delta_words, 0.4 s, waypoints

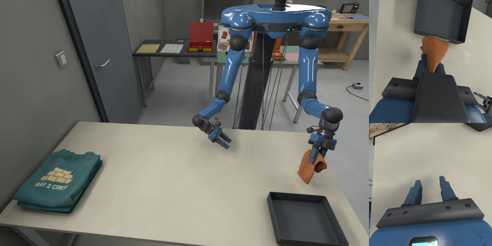R 236 850 875, 78 53 -34, -40 0 -92, 45. L 587 739 630, -27 84 -47, -96 -24 12, 21. Base. Camera 907, -2 62 79, 100 3 0

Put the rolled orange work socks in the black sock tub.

R left 1 tipaway 0 L right 43 away 5 ccw 2 close 3 B504480485
